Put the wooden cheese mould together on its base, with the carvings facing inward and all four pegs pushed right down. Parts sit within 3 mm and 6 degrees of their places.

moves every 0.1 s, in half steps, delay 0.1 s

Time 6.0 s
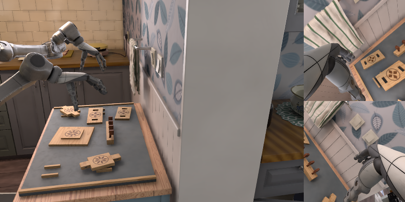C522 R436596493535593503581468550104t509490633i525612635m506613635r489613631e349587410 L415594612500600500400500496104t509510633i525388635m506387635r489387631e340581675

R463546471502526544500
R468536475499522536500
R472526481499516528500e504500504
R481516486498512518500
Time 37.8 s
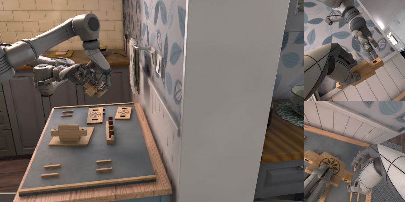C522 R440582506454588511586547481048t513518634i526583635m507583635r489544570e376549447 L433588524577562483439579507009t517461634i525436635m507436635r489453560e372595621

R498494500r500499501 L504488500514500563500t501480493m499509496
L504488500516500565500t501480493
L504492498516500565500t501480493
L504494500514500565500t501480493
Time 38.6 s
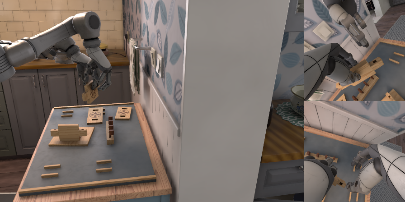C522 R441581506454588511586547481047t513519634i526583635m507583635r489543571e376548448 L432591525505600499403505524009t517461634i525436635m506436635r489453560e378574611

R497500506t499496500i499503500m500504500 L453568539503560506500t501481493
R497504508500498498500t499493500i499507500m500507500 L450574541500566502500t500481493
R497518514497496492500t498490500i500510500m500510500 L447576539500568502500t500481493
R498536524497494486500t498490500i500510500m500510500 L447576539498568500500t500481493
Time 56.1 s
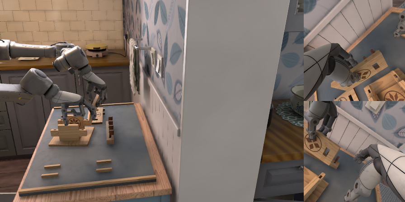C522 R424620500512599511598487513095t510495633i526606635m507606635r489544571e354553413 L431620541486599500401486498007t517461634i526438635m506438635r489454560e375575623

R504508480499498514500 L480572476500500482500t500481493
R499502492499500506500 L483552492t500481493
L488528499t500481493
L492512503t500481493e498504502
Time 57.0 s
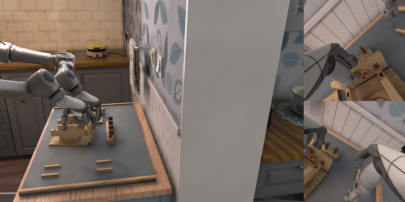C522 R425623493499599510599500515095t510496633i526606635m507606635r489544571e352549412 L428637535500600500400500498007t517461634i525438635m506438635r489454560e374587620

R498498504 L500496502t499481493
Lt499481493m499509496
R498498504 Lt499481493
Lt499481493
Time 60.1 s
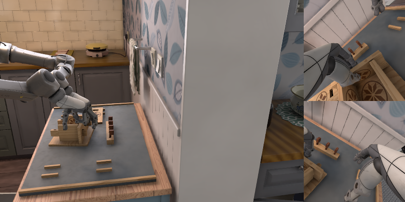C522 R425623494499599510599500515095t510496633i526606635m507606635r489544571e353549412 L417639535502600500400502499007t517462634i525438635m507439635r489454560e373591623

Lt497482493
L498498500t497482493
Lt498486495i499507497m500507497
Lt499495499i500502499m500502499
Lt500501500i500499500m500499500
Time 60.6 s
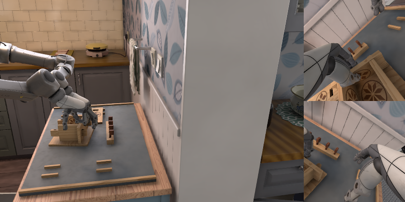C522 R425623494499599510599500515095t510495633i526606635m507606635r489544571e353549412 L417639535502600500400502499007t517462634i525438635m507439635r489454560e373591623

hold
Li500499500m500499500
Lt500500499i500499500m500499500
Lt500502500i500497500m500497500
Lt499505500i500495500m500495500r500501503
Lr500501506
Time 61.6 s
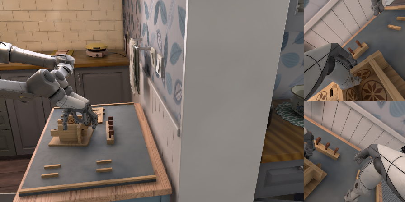C522 R425623494499599510599500515095t510495633i526606635m507606635r489544571e353549412 L417639535502600501400502499020t516468634i525431635m507431635r489456568e373591623

L498486502t499503500i500496500m500497500
R496498504 L498472502t500502500i500498500m500498500
R497498514 L496452504500502496500t499504500i500496500m500496500
R497498528 L497436512499504490500t499504500i500496500m500496500
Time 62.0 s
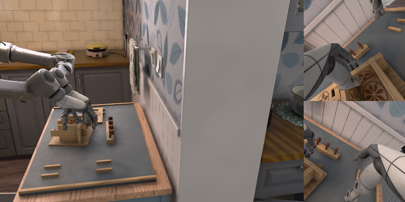C522 R425623494499599510599500515095t510495633i526606635m507606635r489544571e353549412 L417636535502600500400502499026t515470634i525428635m507428635r489456571e373589623

R495498555 L497428532498506480500
R495498579500500500500 L497428553497510470500e484470568
R494500603 L499436578496514460500e467480598
R495500615e566510580 L499446597496516454500e449490617
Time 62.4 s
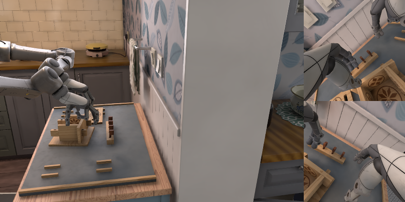C522 R425623506498599510599500515095t510496633i526606635m507606635r489544571e359550418 L417621542519598498402519505033t515474634i525425635m507425635r489456571e372583631

R493500621e565508588 L498452607493518450500e426504633
R493498619e561510593 L498454611493518448500e410510635
R493498617e555512597 L498456613491518449500e392512633
R493500617e550512602 L500458612489518449500e379512624
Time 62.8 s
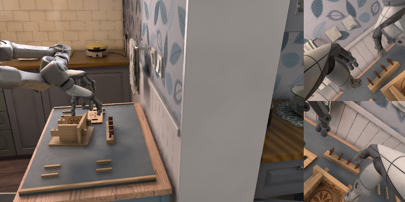C522 R424623531498599510599500515095t510496633i526606635m507606635r489544571e371552436 L419610564551585490416552514033t515474634i525424635m507425635r489456571e358582657

R493500617e544512606 L500458612487518451500e370514611
R493500617e536512607 L500460608485518451500e370516593
R493502613e530516608 L501466596488516457500
R494508607e524520602 L501474580491514465500
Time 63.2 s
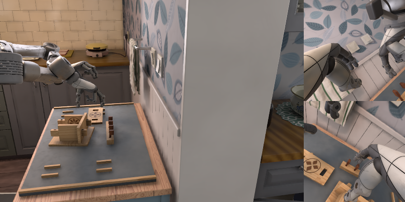C522 R423624556498600510599500515095t510496633i526606635m507606635r489544571e380554457 L420600586575561476441579517033t515474634i525424635m507425635r489456571e332584679

R494526587e516530587 L503482554494512474500
R496548563e510542567 L501492532497508484500
R497570534e506554544 L501496514e482520506
R499578514e502558526 Le494516501
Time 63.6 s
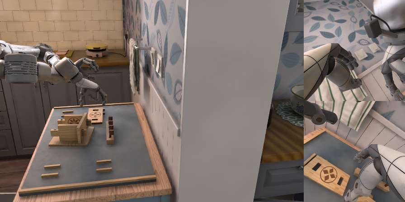C522 R422631573498600510599500515095t510496633i526606635m507606635r489544571e384559476 L421596596582548468456588518033t514474634i525424635m507425635r489456571e318586686

R498574500e501552516 L498498498498500498500
R498550498e499542506
R496530496e501528506 L496500498
R496512498 Le504498500
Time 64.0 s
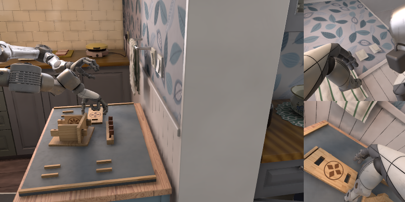C522 R422644574498599510599500515095t510496633i526606635m507606635r489544571e384569479 L421596596582547468456588517033t514474634i525424635m507425635r489456571e317588686

R498504498
hold
hold
hold
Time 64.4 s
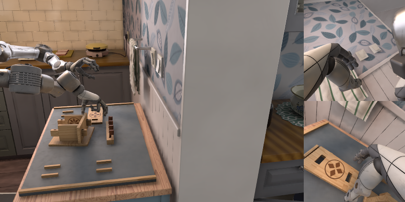C522 R422645574499599510599500515095t510496633i526606635m507606635r489544571e384570480 L421596596582547468456588517033t514474634i525424635m507425635r489456571e317588686

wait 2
R498498496 L498498496
R497498494 L497498494
R497498494
L497496494
hold
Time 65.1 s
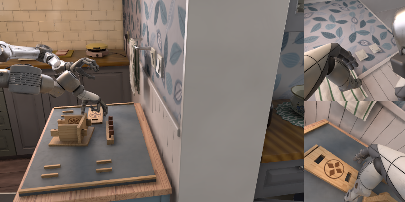C522 R422645574499599510599500515095t510496633i526606635m507606635r489544571e384570479 L421597596582547468456588517033t514474634i525424635m507425635r489456571e318588686

hold
R498504498 L498498498
R498512498t500503500i500498500m499498500
R498524498t501506500i500495500m499495500
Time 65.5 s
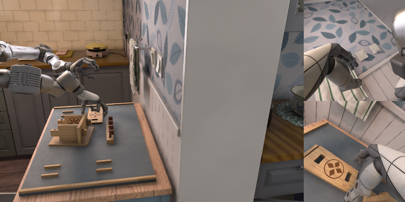C522 R422646574499599510599500515095t510496633i526606635m507606635r489544571e384570479 L421596596582547468456588517033t514474634i525424635m507425635r489456571e318588686

R500532498t501506500i500495500m500495500
R500532496t501506500i500495500m500495500
R498524496t501506500i500495500m500495500
R498512498t501506500i500495500m500495500
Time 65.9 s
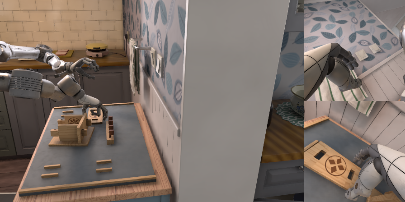C522 R422652574498599510599500515082t511503634i526600635m507601635r489544571e384575479 L421596596582547468456588517033t514474634i525424635m507425635r489456571e318588686

R498506498t500501500i500499500m500495500
R498502498t501513501i500495501m500495500r500500499
Rt502526499i499488501m500489499r500500497
Rt502536496i499482500m500484498
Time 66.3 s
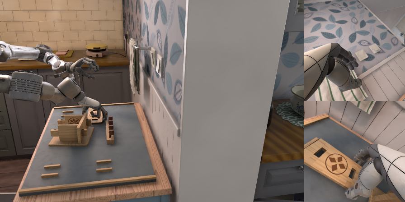C522 R422654574499599510599500515077t511505634i526598636m507598635r489544571e384577480 L421596596582547468457588517033t514474634i525424635m507425635r489456571e318588686

R498498498t502535495r500500497
R498490498t502535495m500483498r500500497
R498476498500502500500t502535495r500500497
R500452498498504504500t502534495m499483498r500500497e505464508
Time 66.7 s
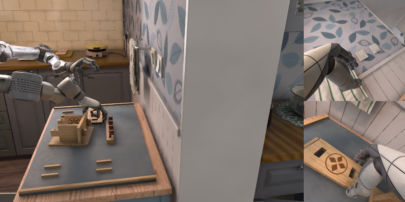C522 R422653574498599510599500515074t511507634i526597636m507598635r489544567e384576479 L421597596582547468456588517033t514474634i525424635m507425635r489456571e318588686

R501430494499508508500t502534495i498482499r500501497e504444504
R504412484497514514500t502534495r500501497e504432500
R511402469496520520500t502535495r500501497e499428494
R517406448494526525500t502535495r500501498e496428482
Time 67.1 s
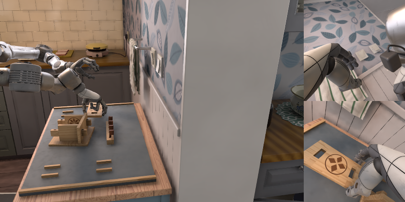C522 R422641572494599509599506509074t511507634i526597636m507597635r489545563e384566479 L421596596582547468457588517033t514474634i525424635m507425635r489456571e318588686

R526412431495528529500t502535495 L498500496
R529414421497528530500t502535495r500502499 L499496486
R530416415497530530500t502534495r500501499 L499498470
R528420415499530530500t502534495 L499498444
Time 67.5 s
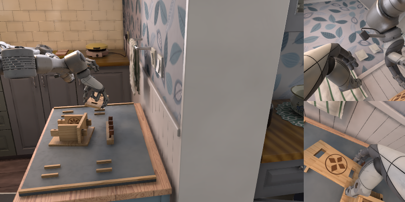C522 R427623560476597509596525490074t511507634i525597636m507597635r489546561e383553473 L421597595582547468456588517033t514474634i525424635m507425635r489456571e318589686

R527426421501526528500t502535495 L501498420e563528460
R522440434500522522500t502535495 L501498400e579530446
R517452448500516518500t502534495 L502498391e584536434
R509470467499510512500t502534495 L500498398e578534432
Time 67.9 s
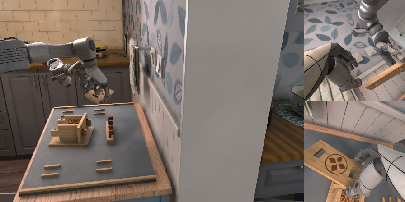C522 R432608545461591515586542472074t511507634i525597636m507597635r489547560e381545467 L422596580582547468457588517033t514474634i525424635m507425635r489456571e330594679

R502484482501506506500t502534495 L500496416
R499494492t502534495 L497496442
Rt502534495 L497498464
Rt501534495 L496498482
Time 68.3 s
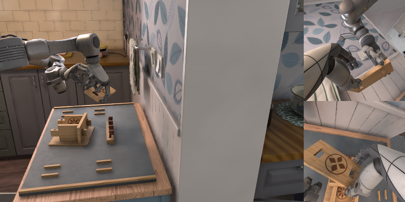C522 R433604541456588518582547468074t511507634i525597636m507597635r489547560e381544466 L422596563582547468456588517033t514474634i525424635m507425635r489456571e343600667

Rt501534495
Rt501534495
Rt501534495
Rt501534495
Rt501534495
Rt501534495 L500498498
Rt501534495 L504502496
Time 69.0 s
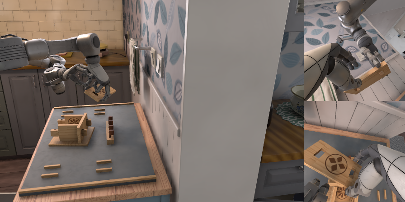C522 R433604541456588517582547468074t511507634i525597636m507597635r489547560e381544466 L422596561582547468456588517033t514474634i525424635m507425635r489456571e344601665

Rt501534495i499482500 L507508493498498502500
Rt501534495 L517514490496498502500
Rt501534495 L527520485496498500500t500498500i500502500m500502500e512516479
Rt501534495 L533522485t501495500i500505500m500505500e516514476
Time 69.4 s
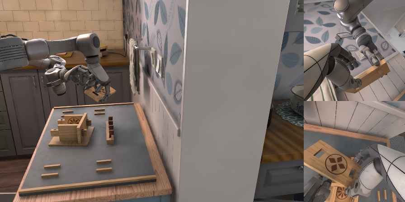C522 R433604541456588517582547468074t511507634i526598636m507598635r489547560e381544466 L425598560582547468455588515033t514474634i525424635m507425635r489456571e345603663

Rt501534495 L531520485498500500500t501495500e514514477
Rt501534495 L523514488t501496500i500505500m500505500e510512481
Rt501534495 L515508491t501496500i500505500m500505500e509506485
Rt501534495 Li500505500m500505500
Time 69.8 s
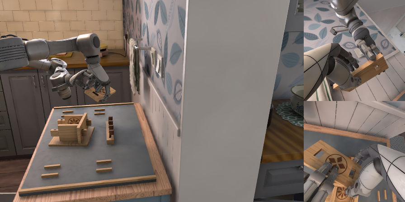C522 R433604541456588517582547468074t511507634i526598636m507598635r489547560e381543466 L431603557582547467455588514023t515469634i525430635m507430635r489456571e347605659

Rt501534495 L502500498t501497500i500505500m500505500
Rt501534495 Lt501497500i500505500m500505500
Rt501534495 Lt501496500i500505500m500505500
Rt501534495 Lt501496500i500506500m500505500
